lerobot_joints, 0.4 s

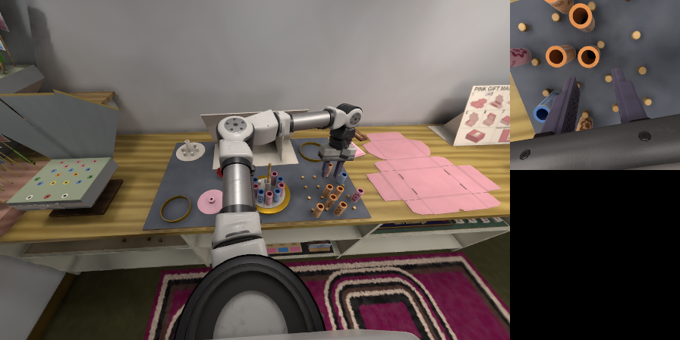R joints -10 97 93 87 68 91 105, 656 -314 117, -26 1 -97, 3 100 0, 36. Torso joints 624. Base. Head -3 48. Camera 249 -4 614, 67 -3 -74, -5 -100 0
{"j1.pos": -9.9, "j2.pos": 96.9, "j3.pos": 93.2, "j4.pos": 87.2, "j5.pos": 68.4, "j6.pos": 91.1, "j7.pos": 104.7, "grip.pos": 32, "t1.pos": 624.2, "forward.pos": 0.0, "left.pos": 0.0, "turn_left.pos": 0.0, "pan.pos": -3.0, "tilt.pos": 48.0}

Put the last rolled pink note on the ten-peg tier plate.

{"j1.pos": 2.4, "j2.pos": 95.6, "j3.pos": 93.7, "j4.pos": 81.0, "j5.pos": 69.0, "j6.pos": 89.4, "j7.pos": 99.4, "grip.pos": 32, "t1.pos": 624.2, "forward.pos": 0.0, "left.pos": 0.0, "turn_left.pos": 0.0, "pan.pos": -3.0, "tilt.pos": 48.0}
